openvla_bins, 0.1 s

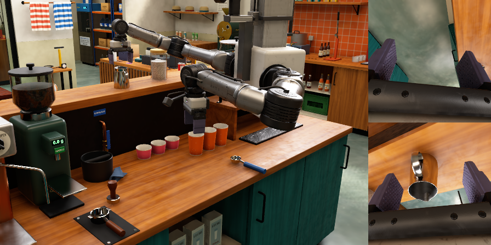R -326 -319 1985, -2 95 31, -84 16 -52, 94. L 35 9 1315, 0 95 31, -27 -30 91, 94. Base. Camera 815, 1 -95 -31

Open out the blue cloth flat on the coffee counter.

132 136 111 128 130 129 255 128 128 128 128 128 128 255 128 128 128
